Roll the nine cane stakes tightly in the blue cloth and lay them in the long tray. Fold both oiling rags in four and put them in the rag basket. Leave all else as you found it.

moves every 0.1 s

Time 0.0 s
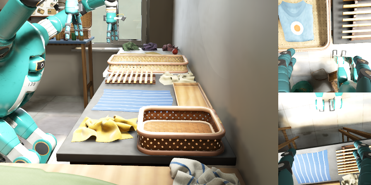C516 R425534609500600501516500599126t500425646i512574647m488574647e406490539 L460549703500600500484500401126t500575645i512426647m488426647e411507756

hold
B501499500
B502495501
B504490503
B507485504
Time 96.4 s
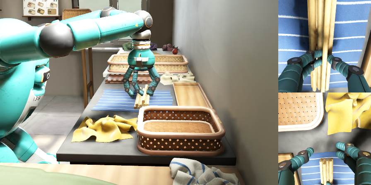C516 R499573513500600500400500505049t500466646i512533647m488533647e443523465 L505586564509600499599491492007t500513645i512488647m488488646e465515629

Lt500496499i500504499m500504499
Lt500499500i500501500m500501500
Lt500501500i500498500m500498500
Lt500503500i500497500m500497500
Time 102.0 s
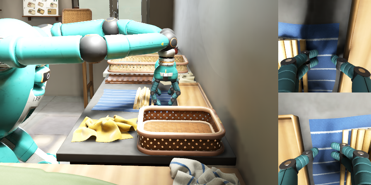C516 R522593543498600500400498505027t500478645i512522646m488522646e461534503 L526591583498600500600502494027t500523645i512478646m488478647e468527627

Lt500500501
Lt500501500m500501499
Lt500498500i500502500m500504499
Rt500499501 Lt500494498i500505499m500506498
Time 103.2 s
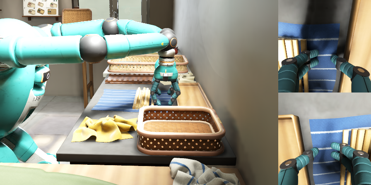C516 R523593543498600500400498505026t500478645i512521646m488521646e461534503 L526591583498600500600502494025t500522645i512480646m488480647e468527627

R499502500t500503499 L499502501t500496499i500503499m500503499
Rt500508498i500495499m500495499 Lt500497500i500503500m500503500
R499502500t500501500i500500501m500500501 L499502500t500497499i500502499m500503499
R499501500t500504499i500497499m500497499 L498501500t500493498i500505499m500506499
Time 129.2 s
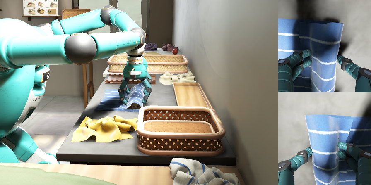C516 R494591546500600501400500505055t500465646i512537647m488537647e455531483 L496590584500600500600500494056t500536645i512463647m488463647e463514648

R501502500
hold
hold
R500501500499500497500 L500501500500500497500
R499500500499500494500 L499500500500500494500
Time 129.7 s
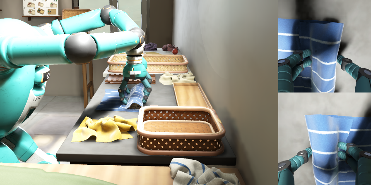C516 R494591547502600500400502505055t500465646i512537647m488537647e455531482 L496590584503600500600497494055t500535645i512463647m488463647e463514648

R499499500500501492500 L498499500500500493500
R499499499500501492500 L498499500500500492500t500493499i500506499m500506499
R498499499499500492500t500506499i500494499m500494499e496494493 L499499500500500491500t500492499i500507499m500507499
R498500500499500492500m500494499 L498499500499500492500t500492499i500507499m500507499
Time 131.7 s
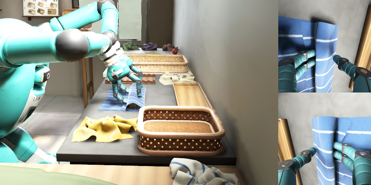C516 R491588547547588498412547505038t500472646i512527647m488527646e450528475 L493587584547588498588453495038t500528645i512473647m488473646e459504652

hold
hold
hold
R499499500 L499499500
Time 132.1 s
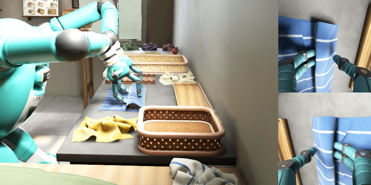C516 R491588547547588498412547505038t500472646i512527647m488527646e450528475 L493587584547588498588453495038t500528645i512473647m488473646e458504652

R498498500500500501500i500501500m500501500 L498498500500500501500t500501500m500499500
R497497500500500503500 L497497500500500502500
R496496500500500504500 L496496500500500503500
R494495500500500504500 L495495500500500505500
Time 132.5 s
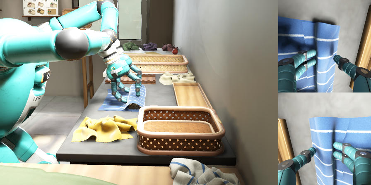C516 R489586547543590498410543505039t500472646i512528647m488528646e450527475 L492586584543590498590457495039t500529645i512473647m488472646e458504653

R493494500500500505500t500501500i500499500 L493494501500500506500t500499500i500501500
R492493501500500507500m500499500 L492493501500500506500t500496499i500503499m500503499
R491493501500500507500m500500501 L491492500501500507500t500498500i500502500m500502500
R490492501500500507500t500504499i500497499m500497499e499491502 L490492500501500508500t500497500i500502500m500502500
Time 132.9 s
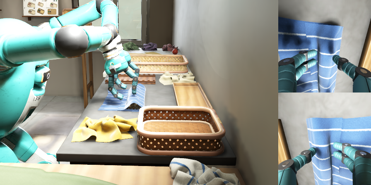C516 R485584547534594498406534505037t500473646i512527647m488527647e450525475 L488582584534594498594466495035t500527645i512475646m488474646e457502654

R490493500500500508500t500502500i500497500m500497500 L490493501500500508500t500499500m500502500
R489495500501500508500t500503499 L490495501500500508500t500497500i500502500
R488498500501500508500t500501500i500498500m500498500 L488498500500500508500t500499500m500502500
R487501500500500509500t500503500 L486501500501500508500t500498500i500502500
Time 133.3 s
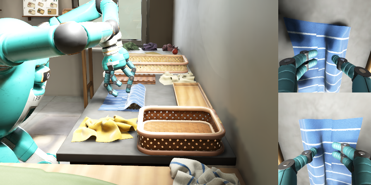C516 R480582547522597499403522505032t500476645i512524646m488524646e450523475 L482581584522597499597478495031t500524645i512476646m488476646e456501655

R486503501500500509500t500501500i500498500m500498500 L485504501501500508500m500502500
R485504501500500508500t500502500i500498500m500498500 L485505501500500509500t500497500i500502500m500501500
R485505501500500508500t500500501 L486505501500500509500t500499500i500501500m500502500
R487506501500500507500t500503500i500498500m500498500 L488505500500500507500t500497500i500502500
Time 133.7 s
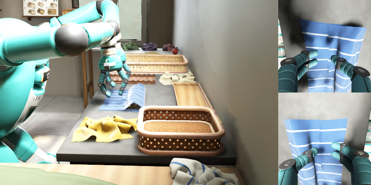C516 R473584548510599499401510505028t500477646i512522646m488523646e450524475 L476583585510600499599490494027t500522645i512478646m488478646e457503655

R490507501501500506500t500499500i500499500m500499500 L490506500500500505500t500501500i500500501e501502498
R493507500501500505500t500499500 L493507500500500504500i500500501e501502498
R496507500500500503500 L495507500501500503500i500499500e502503498
R498506500 L497506500500500502500e502503499
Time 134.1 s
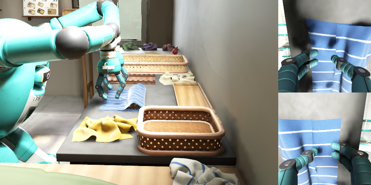C516 R470586548505600500400505505028t500477645i512522646m488522646e450526475 L473585585505600500600495494028t500523645i512478647m488478646e458504654

R498505500500500501500 L498505501500500501500e501502500
Le500500500
hold
hold
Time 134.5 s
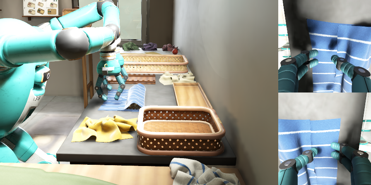C516 R470588548504600500400504505028t500477646i512522646m488522646e450526475 L472587585504600500600496494028t500523645i512478647m488478646e458505654

hold
R500502500 L500502500
R499505500 L499504500
R498506500 L498506500
R498506500 L499506500
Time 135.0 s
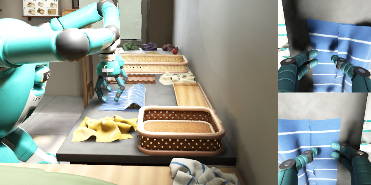C516 R469589548504600500400504505028t500477646i512522646m488522646e451527475 L472588585504600500600496494028t500523645i512478647m488478646e458505654

R499505500 L499506500
R500505500 L499505500
R500504500 L499504500
R500504500 L500504500
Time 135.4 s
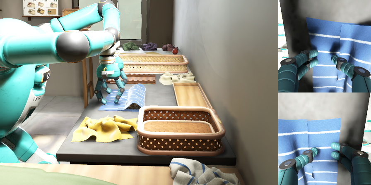C516 R469591548504600500400504505028t500477646i512522646m488522646e451528475 L472590585504600500600496494028t500523645i512478647m488478646e459506654

R500503501 L500503500
R500502501 L500502500
R500501500i500501500
hold
Ri500501501m500501501
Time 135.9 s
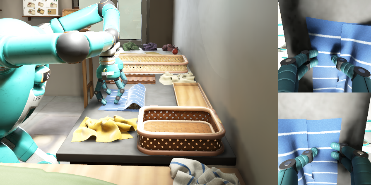C516 R469592548504600500400504505027t500477646i512521646m488521646e451529475 L471591585504600500600496494028t500523645i512478646m488479646e459507654

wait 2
Ri500502501 L501501500
Rt500501500i500500501m500500501 Lm500499500
R501502500t500504499i500497499m500497499 L501502500t500496499i500503500m500502500
Rt500503500i500498500m500498500 Lt500497500
R502502500t500505499i500496499m500496499 L502501500i500502500
R503501500t500502500i500498500m500498500 Lt500493498i500506499m500506499
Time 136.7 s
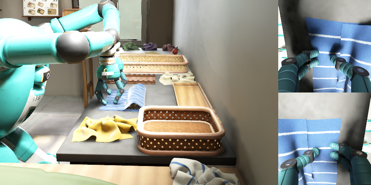C516 R469592548503600500400503505022t500480645i512519646m488519646e451529475 L472591585504600500600496494023t500521645i512480646m488480646e459507654

Rt500503500i500498500m500498500 L502501500t500500501i500500501m500499500
R502501499t500507498i500495499m500495499 L502501500t500496499i500503500m500503500
R502501499t500501500i500500501m500500501 L502501500t500500501i500501501m500501501
R502501500t500504498i500496499m500496499 L502501500t500498500i500502500m500502500
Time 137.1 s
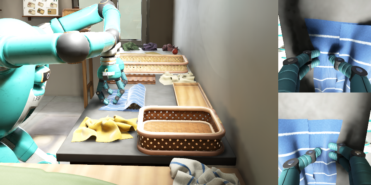C516 R470592548503600500400503505013t500485644i512515646m488516646e451529475 L472591585504600500600496494017t500517645i512483646m488482646e459507654

R502501500t500499501i500499501m500499501 L502501500t500493498i500506499m500505499
R502501500t500501500i500499500m500499500 L502501500t500497500i500504500m500504500
R502501500t500506499i500496499m500496499 L502501500t500498501m500503501
R502501500t500502501i500497501m500497501 L502501500t500500501m500500501
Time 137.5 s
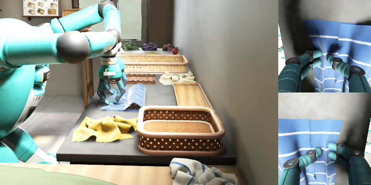C516 R471592548504600500400504505011t500486644i512514646m488514646e451529475 L473591585504600500600496494010t500514645i512487646m488486646e459507654

R502501500t500499501i500500501m500500501 L502501500t500493498i500505499m500504499
R502500500t500502499i500497499m500497499 L503501500t500499500i500501500m500501500
R502501500t500499500i500501500m500501500 Lt500497499i500502499m500503499
R502501500t500504499i500497499m500497499 L502501500t500500502i500501501m500501501
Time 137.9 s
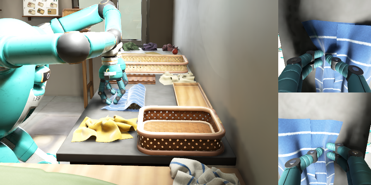C516 R471592548504600500400504505006t500488644i512511645m488511645e451529475 L474592585504600500600496494005t500511644i512489645m488488646e460508654

R502500500t500500501i500499501m500499501 Lt500498501i500502501m500503501
Rt500502501i500498501m500498501 L501500500t500498501i500502501
Rt500502501i500498501m500498501 Lt500496501i500503501m500504501
Rt500503501i500496501m500497501 L501501500t500495500i500504500m500504500
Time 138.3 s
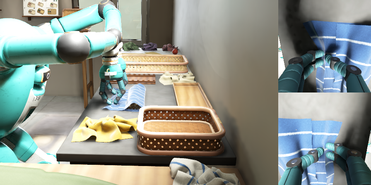C516 R472592548504600500400504505003t500490645i512510646m488510646e451529476 L474591585504600500600496494001t500509646i512491646m488491647e460508654

Rt500504500i500496500m500496500 Lt500494500i500505500m500505500
Rt500505500i500495500m500495500 Lt500493499i500506500m500506500
Rt500505500i500495500m500495500 Lt500498499
Rt500502500i500495500m500494500 Lt500493497i500505498m500505498
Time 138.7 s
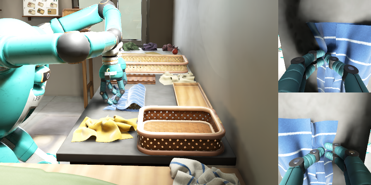C516 R472592548504600500400504505000t500491646i512507647m488508647e451529476 L474591585504600500600496494000t500508648i512492648m488492648e459507654

R501502499t500501499i500493499m500493499 L501503500t500485493i500510495m500510495
Rt500505498i500496498m500496498 Lt500478489i500514493m500514493
Rt500513495i500492496m500492496 Lt500477488i500516492m500516492
Rt500519491i500488494m500488494
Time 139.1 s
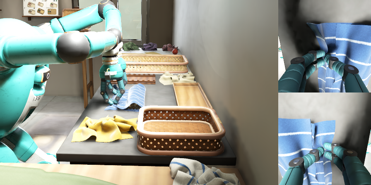C516 R472592548504600500400504505000t500491647i512506647m488506647e451529475 L474591585504600500600496494000t500507647i512492647m488494647e460508653

Rt500521489i500485492m500485492 Li500516493
hold
Ri500486493m500485493
hold
L500502501500500501500
R501500500500500501500e500495501 L501500501
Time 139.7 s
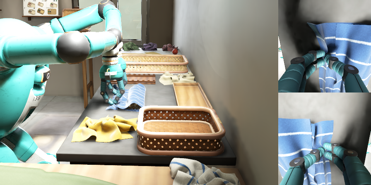C516 R472592548504600500400504505000t500492646i512505647m488506647e451529475 L474591585504600500600496494000t500507647i512492647m488494647e460508653

R501498500e500494502 L502499500500500501500
R502496499500500502500e500497501 L502496500500500502500
R503493499500500502500e500499500 L502493500500500502500
R503492499500500503500e501497503 L503492501500500502500
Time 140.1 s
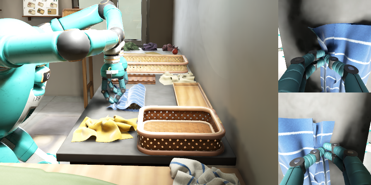C516 R473590548501600500400501505000t500492646i512505647m488506647e451528476 L475590585501600500600499494000t500507647i512492647m488494647e459508654

R503492500500500503500e501496503 L504492500500500503500
R504492500500500503500e501497502 L505492500500500503500
R506492499500500503500 L505492500500500503500
R506491499500500503500 L506491500501500503500
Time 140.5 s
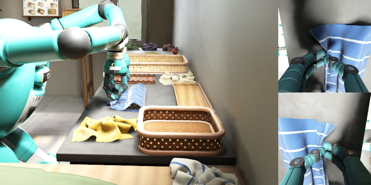C516 R475587548496600501400496505000t500492646i512505647m488505647e452526477 L477586585497600500600503494000t500507647i512492647m488494647e459507653

R506490500500500503500 L506491500501500503500
R506491499500500503500 L506491500500500503500
R507493499500500503500 L508492500500500503500
R508494499500500503500 L509494500500500503500
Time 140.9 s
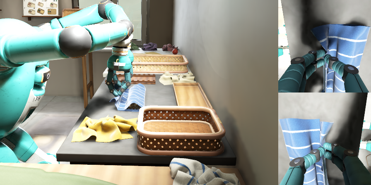C516 R477583547492600501400492505000t500492646i512505647m488505647e452525479 L480582584492600500599508494000t500507647i512492647m488494647e460507652

R509494499500501502500 L509494500500500503500
R509494500500500502500 L509494501
R509493500500500503500 L509494500500500502500
R508494499500500503500 L508495500500500503500
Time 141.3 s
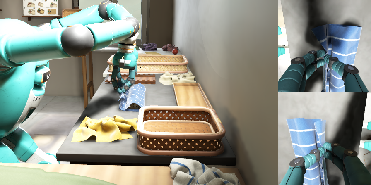C516 R481580547488599501401488505000t500492646i512505647m488505647e453525481 L484579584488599500599512494000t500507647i512492647m488494647e460508651

R508495499500500502500 L508495500
R508495499500500501500 L507496500501500502500
R507496500500500501500 L507496500
R507497499500500502500 L507497500500500501500
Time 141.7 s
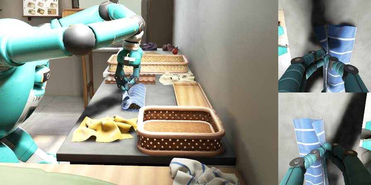C516 R485578547485599501401485505000t500492646i512505647m488505647e454525483 L487577584485599501599515494000t500507647i512492647m488494647e461509648

R507497499 L507497500500499501500
R507496500500500501500 L507497500500500502500
R506496500500500501500 L507497500
R506497499500500501500 L506497500500500501500
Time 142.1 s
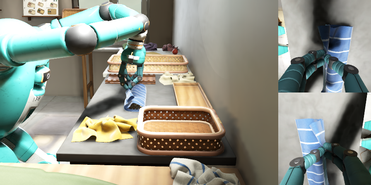C516 R488576547483599501402483505000t500492646i512505647m488505647e455525485 L490576584483599501598517494000t500507647i512492648m488494647e462509647

R505498499500500501500 L505497500
R505498500500500501500 L505498500501500501500
R505498500500500502500 L505498500501500502500
R505498499 L506498500
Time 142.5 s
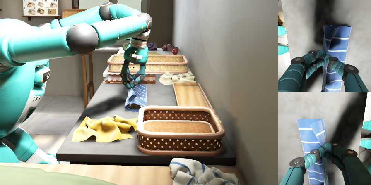C516 R490575547481598501402481505000t500492646i512505647m488505647e456525487 L492575584481598502598519494000t500507647i512492648m488494647e463510644

R505498499500500501500 L505498500500500501500
R504498500 L504499500500500501500
R503499500 L503499500
hold
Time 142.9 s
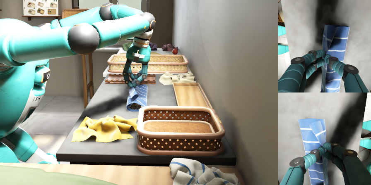C516 R492575547480598502402480505000t500492646i512505647m488505647e456525488 L494574584480598501598521494000t500507647i512492648m488494647e463511643

hold
R500500499
L500500501
hold
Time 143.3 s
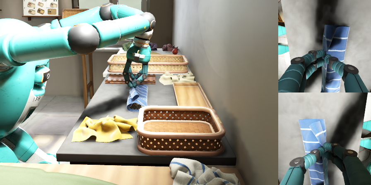C516 R492575547480598502402480505000t500492646i512505647m488505647e456525488 L494574584480598501598520494000t500507647i512492648m488494647e463511643

hold
hold
hold
hold
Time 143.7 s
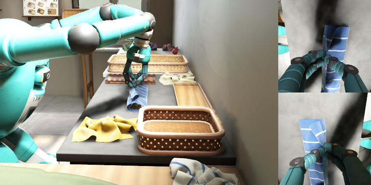C516 R492575547480598502402480505000t500492646i512505647m488505647e456525488 L494574584480598501598520494000t500507647i512492648m488494647e463511643

hold
hold
R500499500 L501499500
R501498500 L501498500
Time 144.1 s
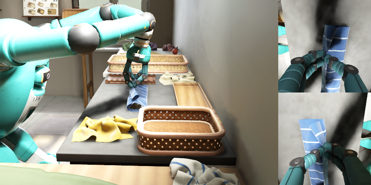C516 R492575547480598502402480505000t500492646i512505647m488505647e456525488 L494574584480598501598520494000t500507647i512492648m488494647e463511643

R501497500500500501500 L501497500
R501496499 L501496501
R501496499 L501496500
R501496500 L501496500
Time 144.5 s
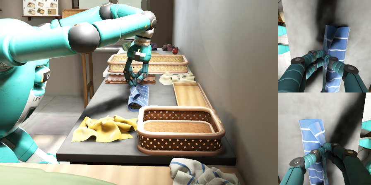C516 R492573547479598502402479505000t500492646i512505647m488505647e457524489 L495572584480598501598520494000t500507647i512492648m488494647e463510643

R501496500 L501496500
R502496500 L502495500
R502496499 L502496500
R501496499e500494502 L501496501
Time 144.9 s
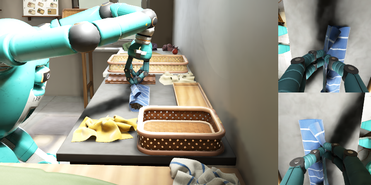C516 R493571547479598502402479505000t500492646i512505647m488505647e457523490 L495570584480598501598520494000t500507647i512492648m488494647e463510642

R501496500 L501497501
L501498501
R500499500
L500500500
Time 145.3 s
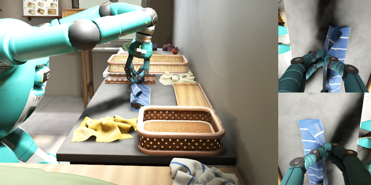C516 R493570547479598502402479505000t500492646i512505647m488505647e456522490 L496570584480598501598520494000t500507647i512492648m488494647e463509642

hold
hold
hold
hold
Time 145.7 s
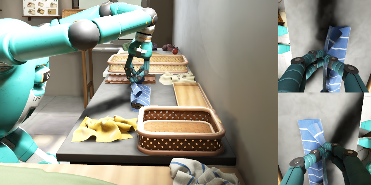C516 R493570547479598502402479505000t500492646i512505647m488505647e456522490 L496569584480598501598520494000t500507647i512492648m488494647e463509642

hold
hold
hold
hold
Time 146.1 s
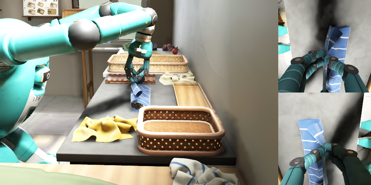C516 R493570547479598502402479505000t500492646i512505647m488505647e456522490 L496570584480598501598520494000t500507647i512492648m488494647e463509642

hold
hold
hold
hold
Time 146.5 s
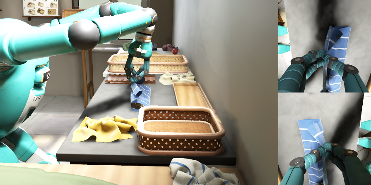C516 R493570547479598502402479505000t500492646i512505647m488505647e456522490 L496570584480598501598520494000t500507647i512492648m488494647e463509642

R502500499 L502500500500500501500
R505501499500500501500 L505500500
R507501499 L508501500500500502500
R509501499500500502500 L509502500500500502500
